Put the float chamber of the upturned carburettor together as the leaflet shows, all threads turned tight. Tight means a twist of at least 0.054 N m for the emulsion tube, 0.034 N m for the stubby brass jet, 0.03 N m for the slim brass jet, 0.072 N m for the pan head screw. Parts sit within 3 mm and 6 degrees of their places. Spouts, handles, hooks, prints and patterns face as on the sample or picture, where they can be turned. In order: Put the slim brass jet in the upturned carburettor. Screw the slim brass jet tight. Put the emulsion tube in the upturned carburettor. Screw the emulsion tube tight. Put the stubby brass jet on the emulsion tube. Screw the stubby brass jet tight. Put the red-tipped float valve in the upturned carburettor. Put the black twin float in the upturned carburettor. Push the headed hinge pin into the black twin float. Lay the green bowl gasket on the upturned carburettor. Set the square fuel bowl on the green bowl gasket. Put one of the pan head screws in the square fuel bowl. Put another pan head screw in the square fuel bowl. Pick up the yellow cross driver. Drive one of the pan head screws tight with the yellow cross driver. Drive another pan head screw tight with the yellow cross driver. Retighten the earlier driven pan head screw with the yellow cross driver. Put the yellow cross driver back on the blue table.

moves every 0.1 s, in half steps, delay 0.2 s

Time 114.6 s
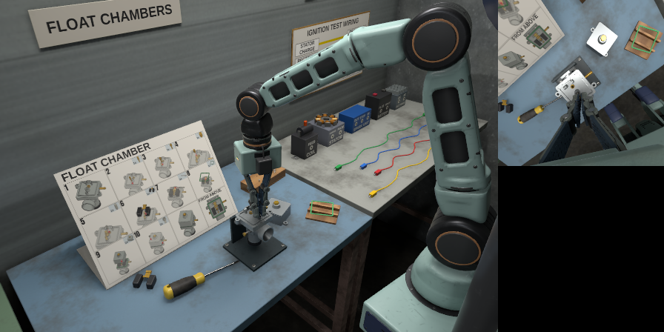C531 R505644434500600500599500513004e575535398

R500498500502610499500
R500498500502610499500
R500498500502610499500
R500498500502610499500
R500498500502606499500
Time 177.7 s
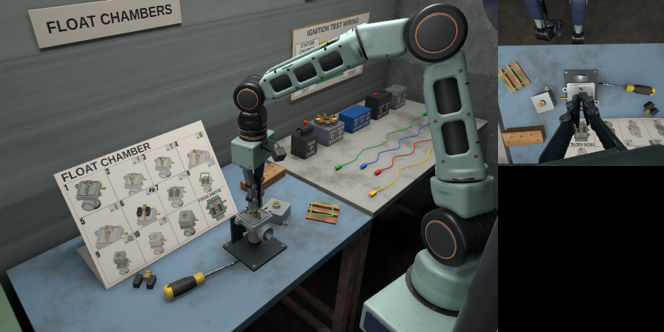C531 R502641437500600500440500420006e581538414

R500500500502608499500
R500500500500610500500
R500500500500610500500
R500500500502610499500
R500500500502610499500
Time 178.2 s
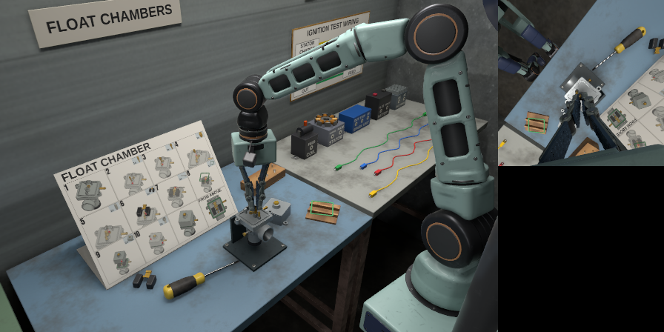C531 R502641437500600499400500504006e579537409

R500500500502610499500
R500500500502610499500
R501500502500610500500
R501500502500610500500
R500500500502610499500
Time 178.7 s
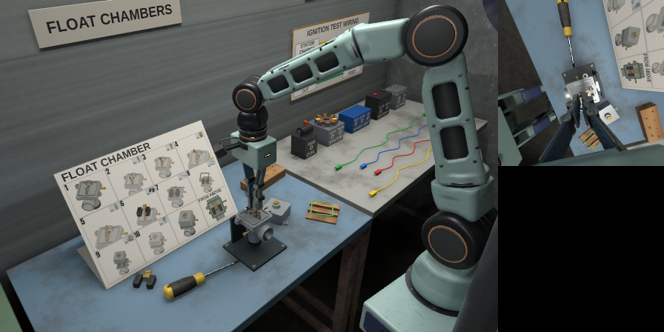C531 R502641437500600500453500588006e577536406

R500500500502610499500
R500500500500610500500
R501500502500610500500
R500500500500610500500
R500500500500610500500
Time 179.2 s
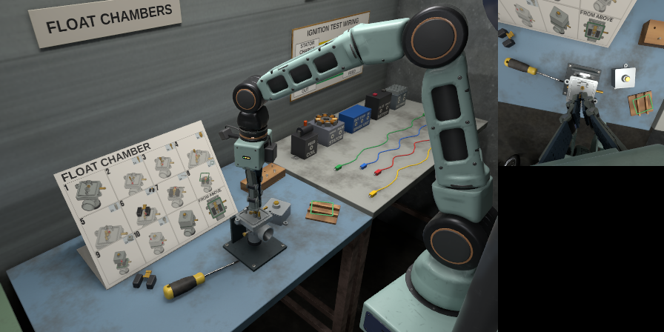C531 R502641437500600500552500586006e576536403

R500500500499610498500
R500500500499610498500
R500500500502610499500
R500500500502610499500
R501500502500610500500
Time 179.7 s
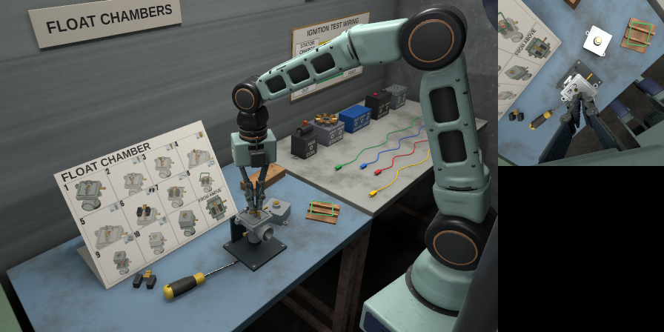C531 R502641437500600500600500499006e575536401

R501500502500610500500
R500500500502608499500
R500500500502610499500
R500500500500608500500
R501500502500588500500
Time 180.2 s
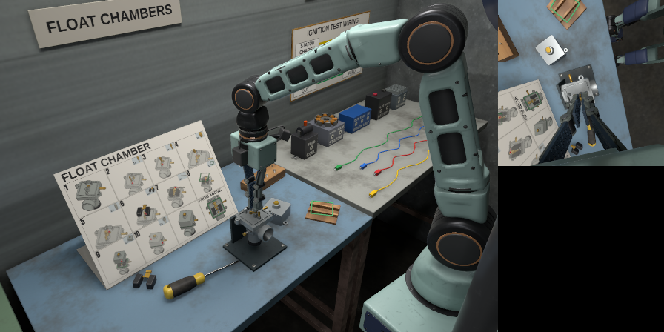C531 R502641436500600500550500413006e573536398

R500500500500564500510
R500500500502522499509
R500500500500478500500
R500500500500432500500
R501500502500400500500
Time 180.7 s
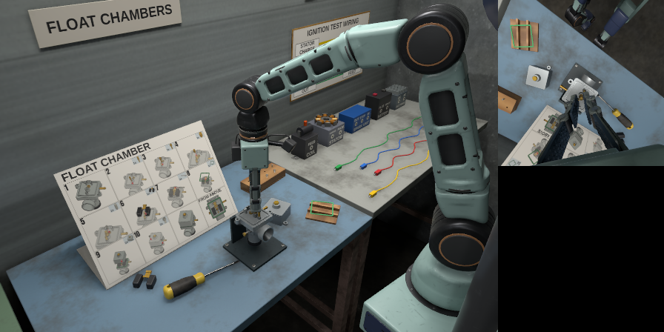C531 R502641436500600500513500401015e573536398

R500500500500386500500
R500500500499384498500
R500500500499384498500
R499500498498384501500
R500500500498382501500
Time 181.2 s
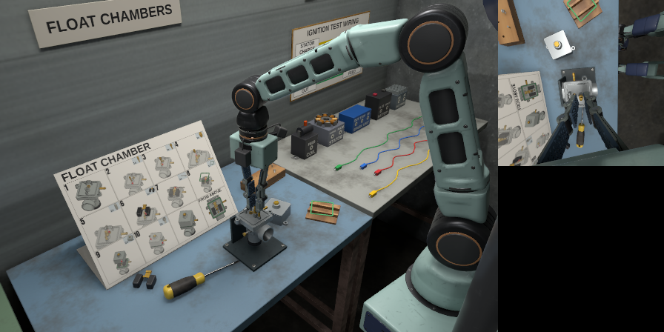C531 R502641437500600500591500459015e574536400

R500500500500384500500
R500500500500384500500
R500500500500384500500
R500500500500384500500
R500500500500384500500e507500517
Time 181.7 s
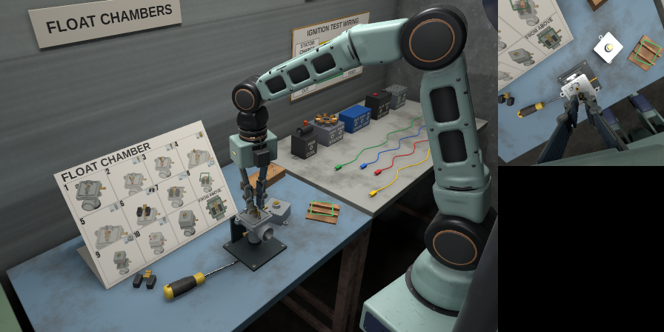C531 R502641437500600500578500563015e575536402

R500500500498382501500
R501500502497384499500
R500502500500384500500
R500502500500386500500
R500500500500384500500
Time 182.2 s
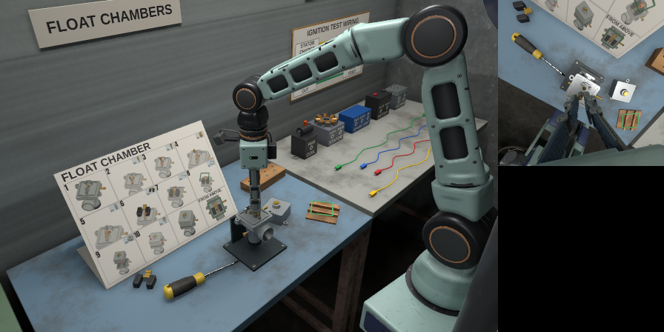C531 R502641437500600500479500598015e577536406

R498498501500390500500
R499500498500414500500
R500500500500444500485
R500500500500484500500
R500500500500522500500
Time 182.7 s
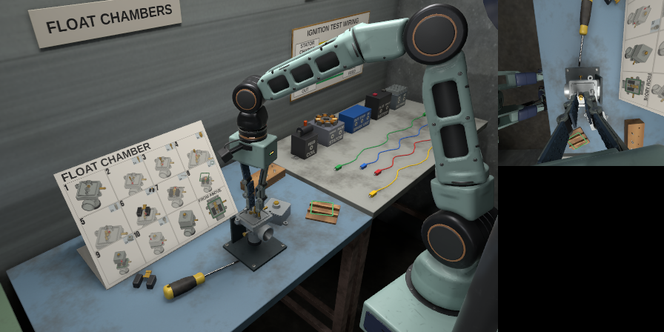C531 R502641437500600500412500548013e578537408

R500500500500562500500
R500500500500592500500
R500500500500604500500
R500500500500608500500
R498500501500606500500
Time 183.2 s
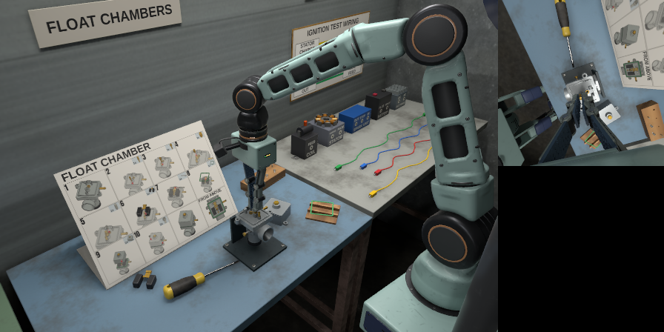C531 R503641437500600500455500589006e577536406

R498500501502606499500
R498500501502606499500
R498500501501606502500
R498500501501606502500
R498500501502608499500
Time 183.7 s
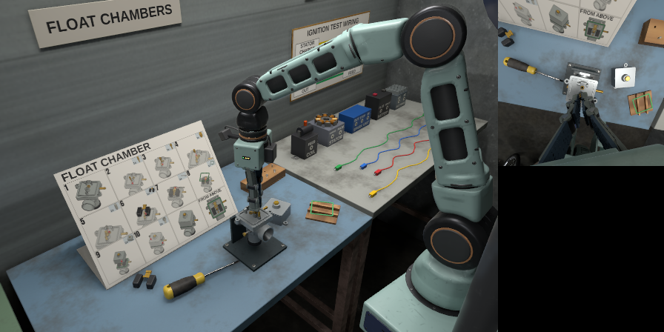C531 R503641436500600500551500586006e576536403

R499500503502606499500
R499500503500606500500
R499500503500606500500
R499500503502606499500
R501500502502608499500
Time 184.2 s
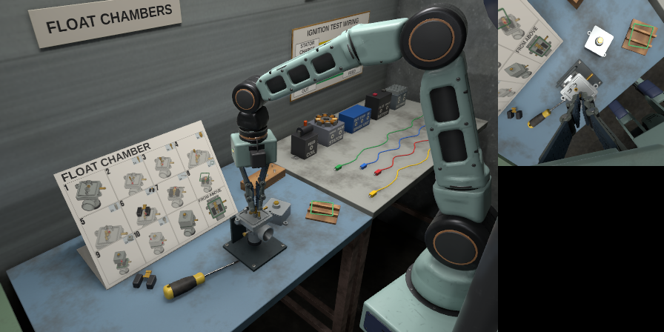C531 R502641436500600499600500504006e574536401

R500500500500604500500
R500500500500588500500
R499500498502566499500
R500500500502536499500
R500500500501512502500
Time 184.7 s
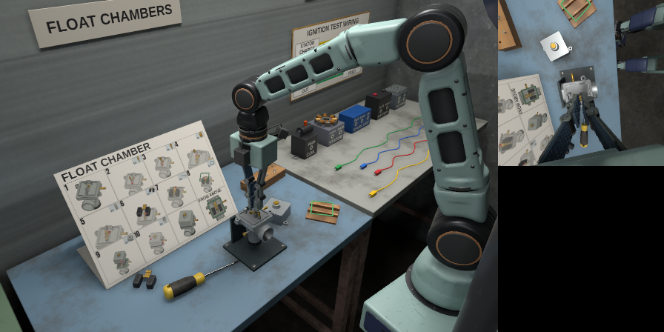C531 R503641437501600500569499427006e573536399

hold
hold
R500500500500500500510
R500500500500500500509
hold
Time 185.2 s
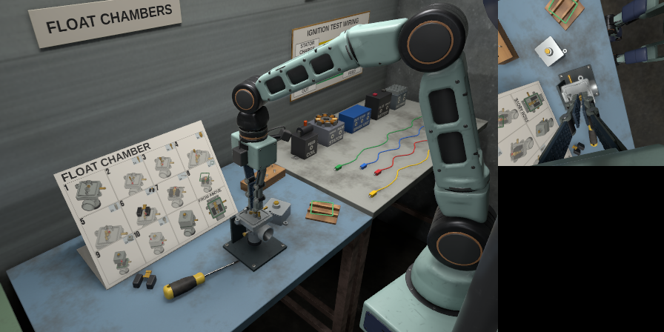C531 R503641437500600500565500424008e574536399

hold
R498496501500500500505
R501480509501496502500
R504466524503492501500
R509468559507482503500
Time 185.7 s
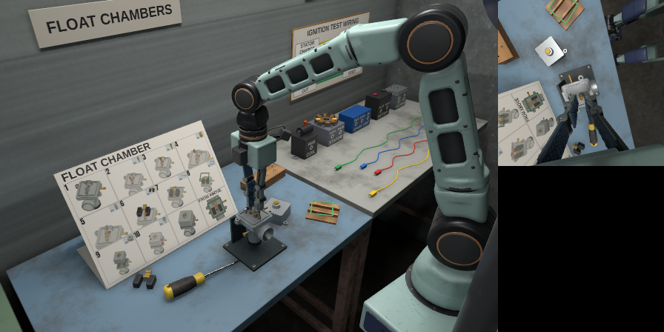C531 R502639437500600500566501425020e574535399

R513480596512470506500
R517492617516460506500
R520500620521452505500
R518508621525446505500
R519512623528442505500
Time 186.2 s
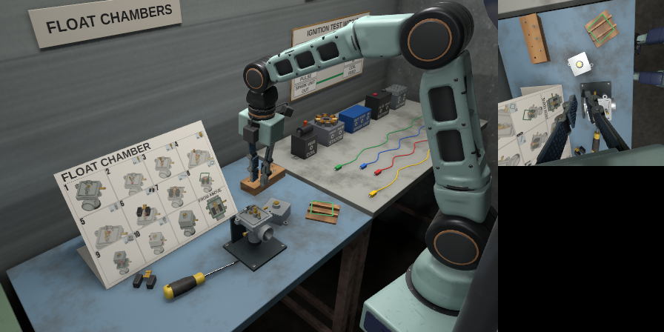C531 R506634462494599511585511448021e576536403

R518516621531442503500
R517522620533442499500
R516524615534442496500
R517530617535444495500
R516534615534450493500
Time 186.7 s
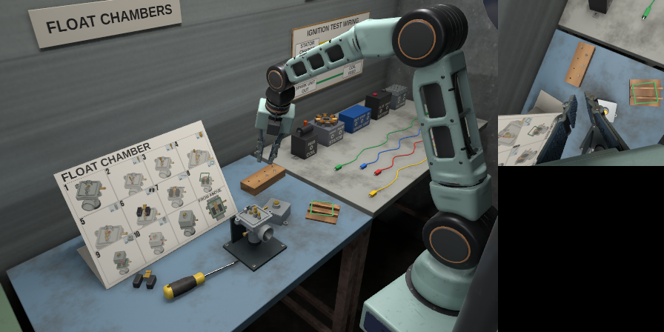C531 R511639495482593532598518505020e577538412

R516540611533454492500
R514548602529460492500
R514554590524470493500
R508558568518480495500
R503558544511488498500
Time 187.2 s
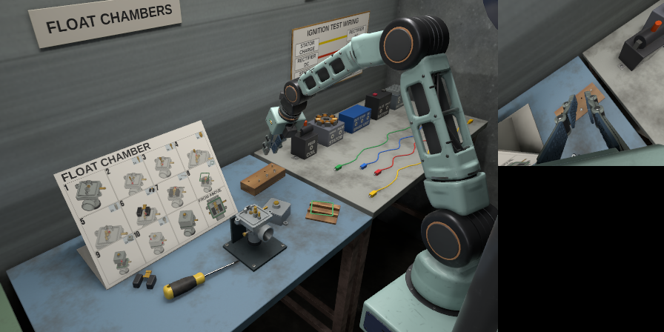C531 R516651524473584547589503546021e577546429

R500548522
R499536506503498501500
R499518498
R501508497
hold
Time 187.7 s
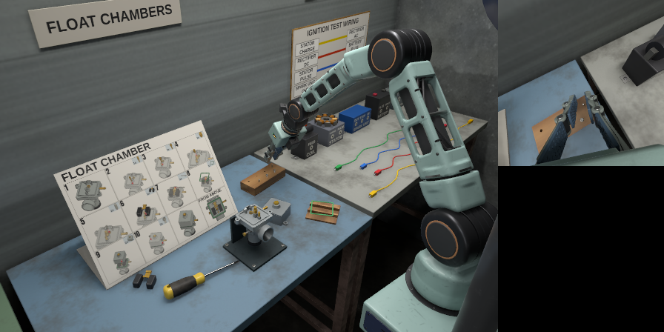C531 R517662530471582549586500551020e575552437

hold
hold
R500504500
R500510500
R500512500
R499510498
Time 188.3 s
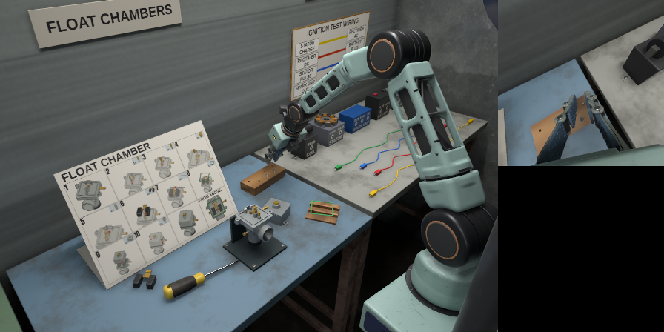C531 R517663530471582549586500551021e575552437

R499508498
R500510500
R501510502
R500510500
R500510500
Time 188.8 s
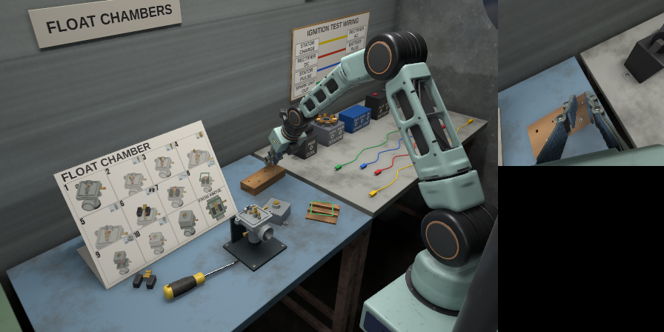C531 R517666530471582549586500551020e574554438

R500510500
R500500500
hold
hold
hold
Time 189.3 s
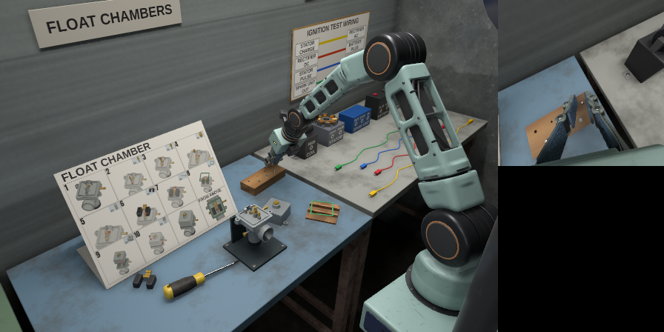C531 R517667530471582549586500551021e574554438

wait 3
R500498500
hold
hold
R500500500500500500480
hold
hold
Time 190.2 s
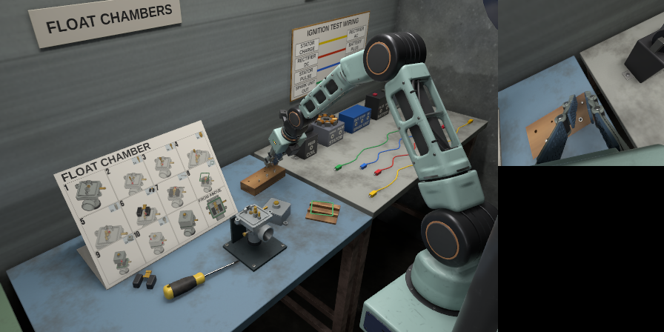C531 R517666530471582549586500551019e574554438

hold
hold
hold
hold
hold
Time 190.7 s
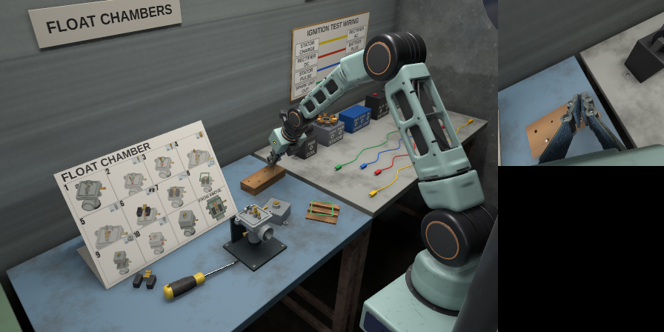C531 R517666530471582549586500551003e574554438

R499480498
R498458494
R496436473500498500500
R491426448500496500500
R486424423500494500500
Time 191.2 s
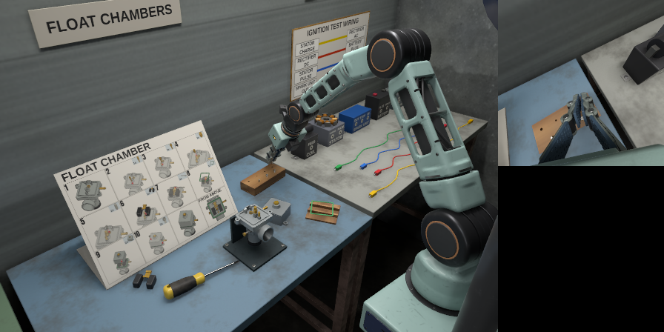C531 R516658528471582549586500551003e576550434

R482432403497492499500
R480444393497490499500
R480452390499490498500
R478458387499490498500
R478464384497490499500
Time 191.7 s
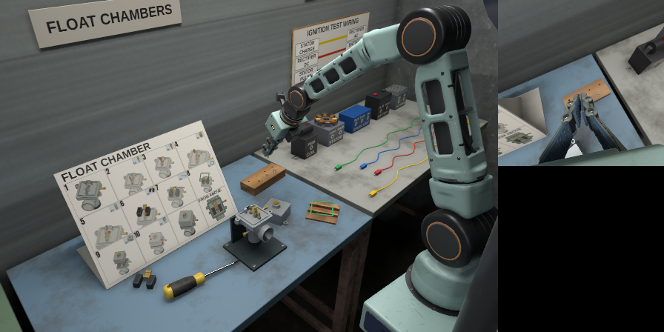C531 R512641502467582547582500558003e582537412

R478470384497490499500
R477474382500490500500
R478478379500490500500
R478480379500492500500
R477488382497492499500
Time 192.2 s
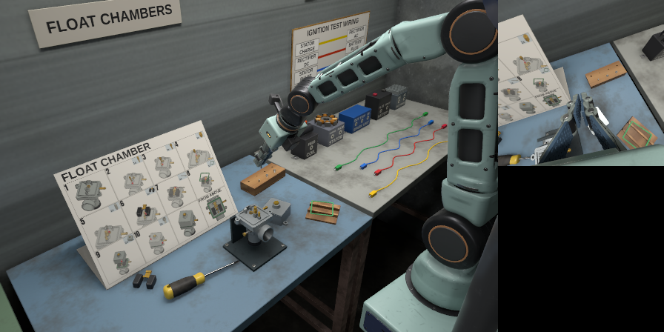C531 R506632470463582544576500565003e591531391

R477496385497494499500
R481508402499496498500
R486520423500496500500
R492532457
R497540485
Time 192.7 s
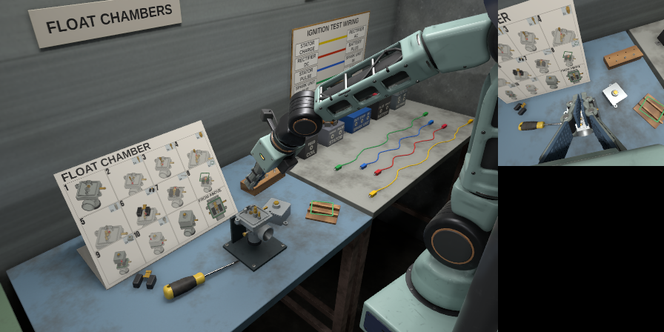C531 R500632442461582542573499569003e597531382

R497542499
R500534500
R499518498
R500506500
hold
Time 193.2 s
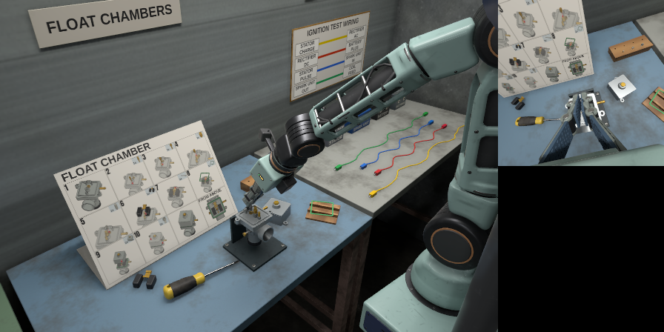C531 R500641440460582542572500569003e593531385

hold
hold
R501502497
R499504496
R499506496
R499508498
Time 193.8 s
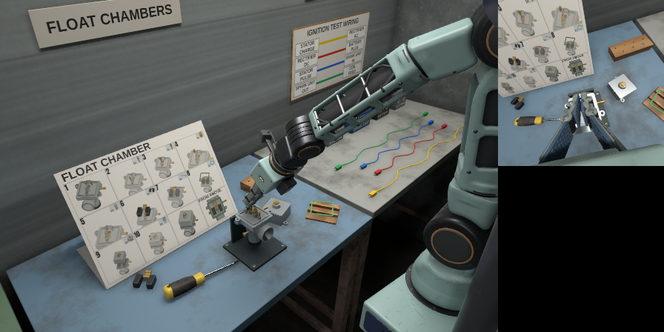C531 R500641439460582542572500569003e593531385

R500508500
R500508500
R500508500
R500508500
hold
